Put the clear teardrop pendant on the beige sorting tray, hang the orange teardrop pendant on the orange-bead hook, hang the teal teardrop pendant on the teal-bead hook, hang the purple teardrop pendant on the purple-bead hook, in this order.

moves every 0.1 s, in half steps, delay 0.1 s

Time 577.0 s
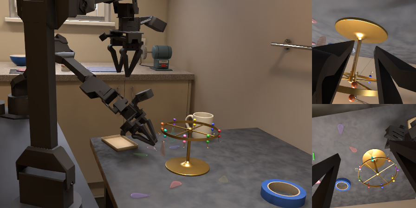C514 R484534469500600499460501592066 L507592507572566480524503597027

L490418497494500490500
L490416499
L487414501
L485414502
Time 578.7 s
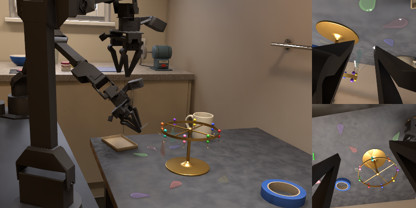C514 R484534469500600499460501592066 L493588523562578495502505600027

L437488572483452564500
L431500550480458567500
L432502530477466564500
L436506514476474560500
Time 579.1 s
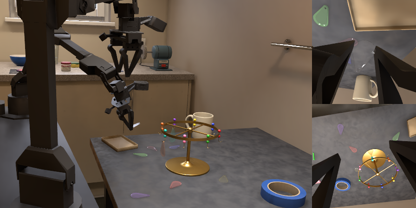C514 R484534469500600499460501592066 L483592537530595505473504596027

L450516503479482550500
L463526499482488539500
L478530498488492524500
L487530501493494513500
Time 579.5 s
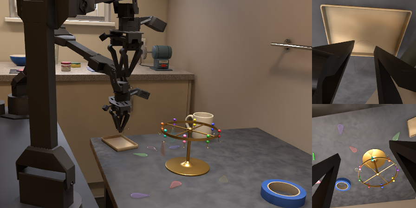C514 R484534469500600499460501592066 L473596540500600496461503592027

L494522500
L498516501497498503500
hold
hold
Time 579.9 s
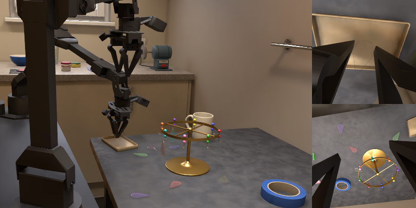C514 R484534469500600499460501592066 L471601539494600494458503591027

hold
L504494499
L504496499499500498500
L502502499
L502510499501502496500
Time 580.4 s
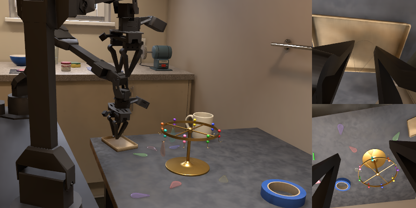C514 R484534469500600499460501592066 L471601539493600493458503591027

L501516498
L501518498
L501514498
L501510498
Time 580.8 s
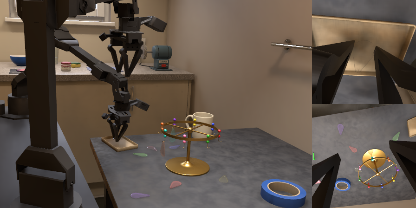C514 R484534469500600499460501592066 L471604539494600494459503591027

hold
L501502498
hold
hold
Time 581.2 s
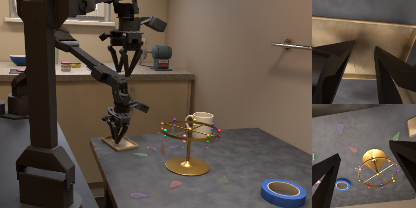C514 R484534469500600499460501592066 L471606540494600494458503591027

hold
hold
L501496498499500498508
hold
hold
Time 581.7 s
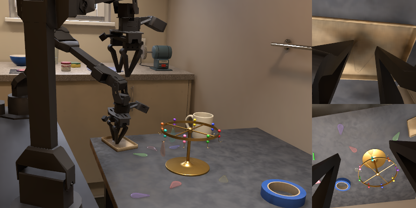C514 R484534469500600499460501592066 L471606540494600494458503591035

hold
hold
hold
R504498493505506489500 L502460499497500495500
R514516487506514479500 L499428502496500493500
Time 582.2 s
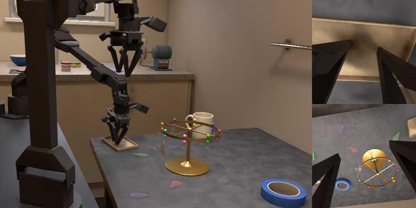C514 R484534469500600499460501592066 L471606540494600494458503591035

R531552485505526458500 L480408513
R549580486509530440476 L462390525
R566606493516526424500 L445396535
R578622502522512415500 L437412541
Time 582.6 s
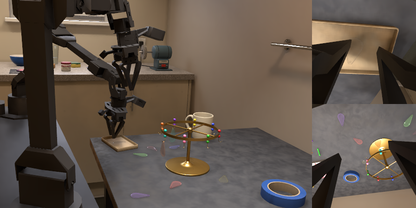C514 R490545468521598497475508597048 L466600542494600494459503591035

R577634520528492418500 L440428538
R566638538529470429500 L450438532
R551636549526458449500 L461446523
R536630553516452469500 L472450513496500493500
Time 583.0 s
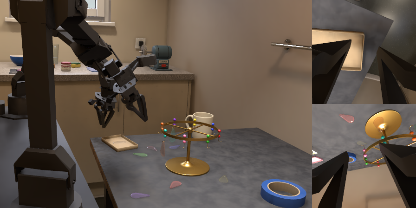C514 R502567471559580510478504597042 L456593548494600494459503591035

R527606553510458484500 L487450503
R528582549508468494500 L501450496494500490500
R531556539505480497500
R530538529 L506460493
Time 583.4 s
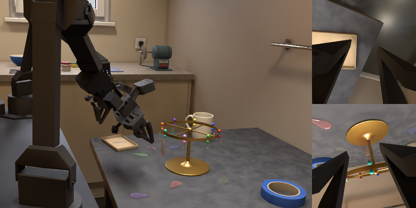C514 R506583479562573528459500591042 L454590549494600494459503591035

R524522519
R517508515
R511498513
hold
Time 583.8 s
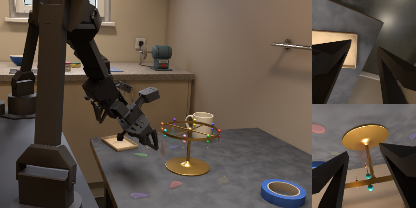C514 R509588481561573529456501590042 L454590549495600494459504591035

hold
R506490510
R508492510504498499494
R519498515
R532506521504500499500
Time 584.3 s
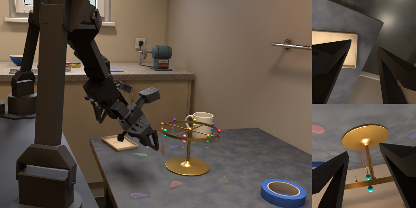C514 R509588481561573529456501590040 L454590549495600494459504591035

R541512523
R543516524
R536514520
R528510518
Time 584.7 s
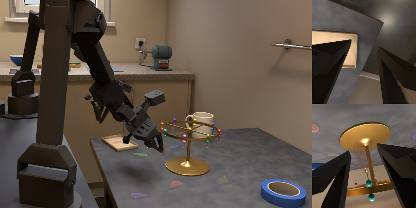C514 R514591483561573530456501590036 L454590549495600494459504591035

R519502515
R513498512
hold
hold
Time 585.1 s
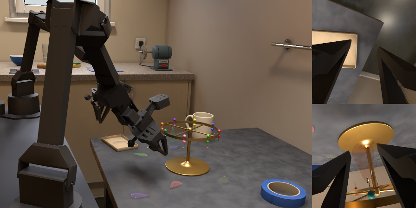C514 R517593484561573529456501590036 L454590549495600494459504591035

hold
hold
R506490510504500499497
R506490510504500499496
hold
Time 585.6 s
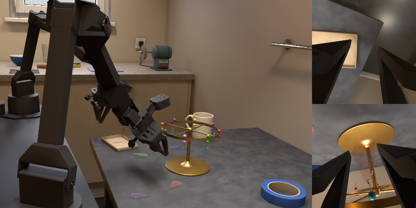C514 R517593484561573530456501590035 L454590549495600494459504591035

R506492510502500499497
hold
R504490507502500499497
R504490507
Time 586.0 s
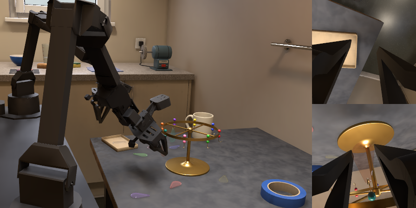C514 R517593484561573530456501590029 L454590549495600494459504591035

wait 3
R499478504505500497500
R491468502507500496500
R484464498
R479462494
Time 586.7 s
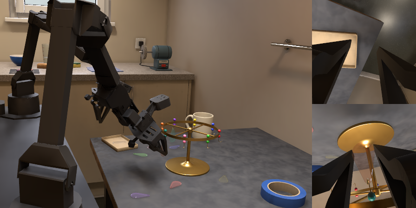C514 R517593484561573530456500590028 L454590549495600494459504591035

R477460492
R479458492507500498500
R481458493
R485458496
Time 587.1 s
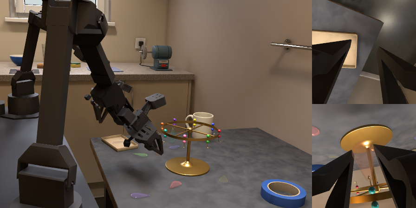C514 R514592482562573529456501590028 L454590549495600493459504591035

R486456496
R486454496
R485450496
R483450495
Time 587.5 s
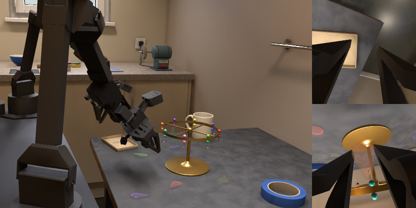C514 R511590481562573529456501590027 L454590549495600493459504591035

R486454496
R490462499
R496468501
hold
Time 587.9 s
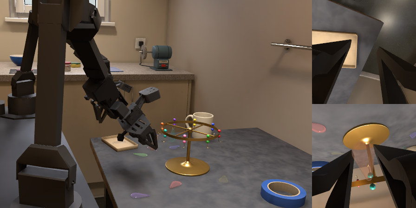C514 R509587480562573530456501590027 L454590549495600493459504591035

R497470503
R490460508509506498500
R482450514512514501500
R476452529513532506500
R473458549512550509500
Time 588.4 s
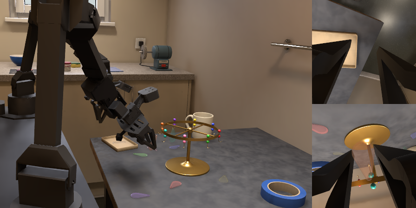C514 R508587480562574528459501591027 L454590549495600493459504591035

R473468563508564517500
R470486573502570525500
R471494577500568533500
R473500578498560539500
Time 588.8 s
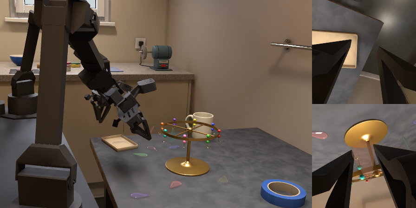C514 R505582487563577512487495599027 L454590549495600493459504591035

R480508575498550541500
R490514568498542539500
R506516555500532533500
R517516544501524527500
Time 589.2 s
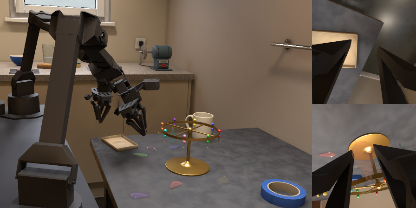C514 R501584498546588494517498598027 L454590549495600493459504591035

R525514531501516519500
R528508520501512513500
R524502510
R517496505501504504500
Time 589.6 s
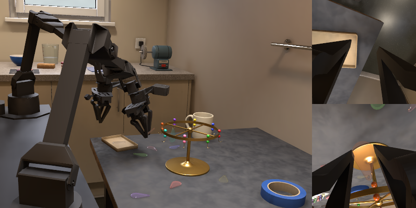C514 R503588503534593488528502596027 L454590549495600493459504591035

hold
R507490506502502501500
hold
hold
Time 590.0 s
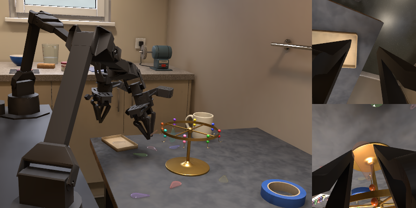C514 R504589503532594487529504596027 L454590549495600493459504591035

R509488504
R512488503502500499500
R514490504500500500500
R514492502
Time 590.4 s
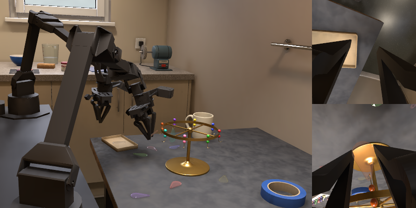C514 R505589503532594486529504595027 L454590549495600493459504591035

R512492503500502500500
R510492503
R508492502502502501500
R510494503502502501500
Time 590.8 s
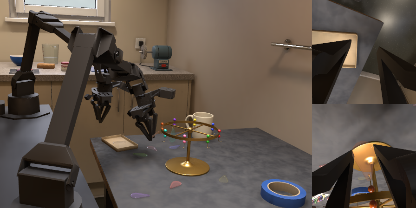C514 R506590503531594485530506595027 L454590549495600493459504591035

hold
hold
hold
hold
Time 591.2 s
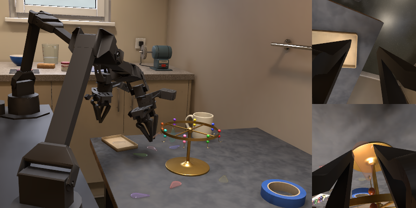C514 R506591502530594484530506595027 L454590549495600493459504591035

R509490506
R508494508
R507498504501500496500
R504502499500500494500
R509500498499502487500
R512500501497504481500
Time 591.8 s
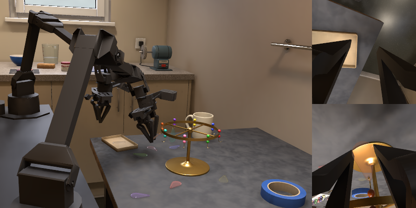C514 R507592502531594484530506595027 L454590549495600493459504591035

R516500502496506476500
R518500501493506471500
R520496501493506471500
R519494499495504472500
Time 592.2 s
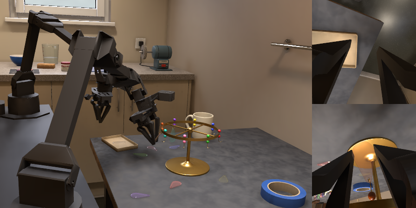C514 R509593502540589480534506594028 L454590549495600493459504591035

R519496497497504479500
R516498494498504485500
R512500493
hold
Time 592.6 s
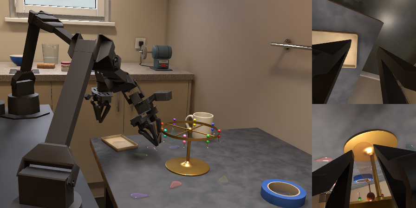C514 R512593501550583477537504593027 L454590549495600493459504591035

hold
R503498497
R503498497499500498515
hold
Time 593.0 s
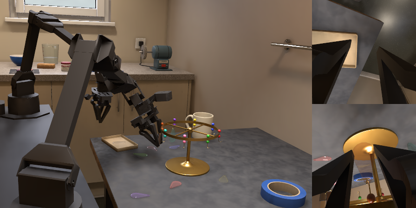C514 R513594501551583476537504593027 L454590549495600493459504591035

hold
hold
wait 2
R486464507507500498500 L516478488491508494500
R471432509513502497500 L526486478486516492500
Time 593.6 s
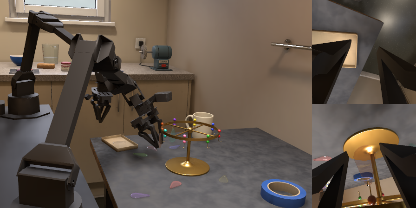C514 R513594500551582476537504593042 L454590549495600493459504591035

R445404496 L545486464476530490500
R428376475513502499500 L560490454467542485507
R427358448 L572490447460552479500
R436354421511502499500 L581486445458556472500
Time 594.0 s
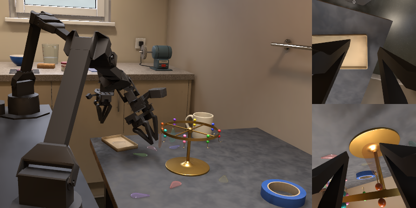C514 R507589499551582476538503592042 L457589545496599485472513595042

R454360399511504499500 L588482447457556466500
R471372383 L595478453458554462500
R482392379511504499500 L602476457460552456500
R489410383511504499500 L607472462463550451500
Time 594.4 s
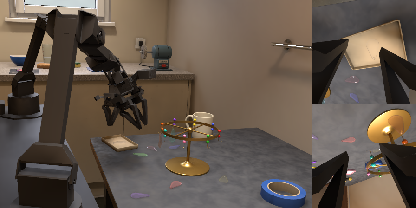C514 R499573486551583476539502592042 L468589537501593464507535593042

R492428397 L612470466465546445500
R496444414509504498500 L613468470468544440500
R497456433509504498500 L616466475471540437500
R499464450 L619464480475538431500
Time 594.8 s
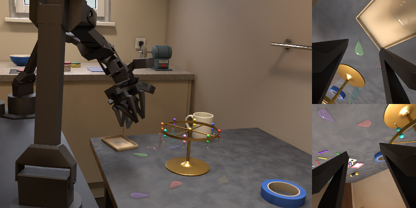C514 R497565470550583476541501591042 L483587532511584446543545578042

R498470467 L624466485480534428500
R499474479 L627468490483530425500
L627472490486524428500
L621476488491518433500
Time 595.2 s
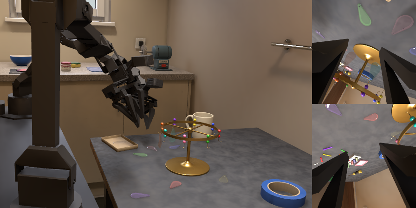C514 R497563464550583476542501591042 L500585529525571434573531561042

R502478494 L605482480492512444500
L586488471495508455500
R501478496 L564492469496504468500
L546492469495502478500
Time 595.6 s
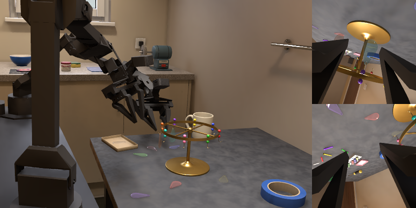C514 R497563463550583476542501591042 L515585527538559428585508552042

L530488473
L520484480
L514480487497498495500
L511476490497498495500
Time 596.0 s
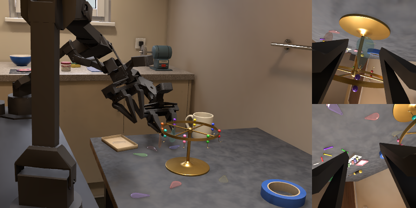C514 R497563463550583476542501591042 L520587524541555428586503551042

hold
hold
L514480487498498493497
L518484480498498493496
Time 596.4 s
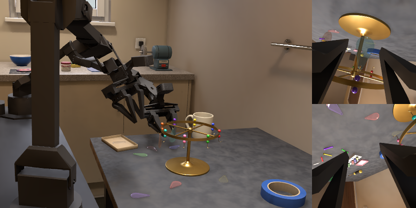C514 R497563463550583476542501591042 L521587523541555428586503551042

L521488475
L521488475496500493497
L518484478
L517482482
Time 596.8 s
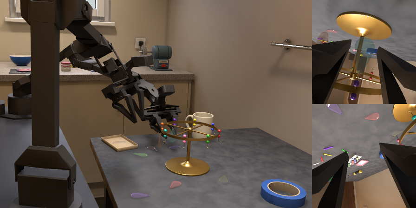C514 R497563463550583476542501591042 L522589521542554428585503552035

hold
L511476489498500493500
hold
hold
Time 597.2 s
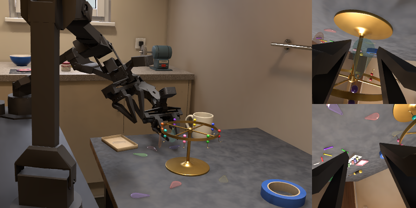C514 R497563463550583476542501591042 L524590519543554427585502552035

hold
L506474493498500493497
L506474493498500493496
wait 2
L505476495
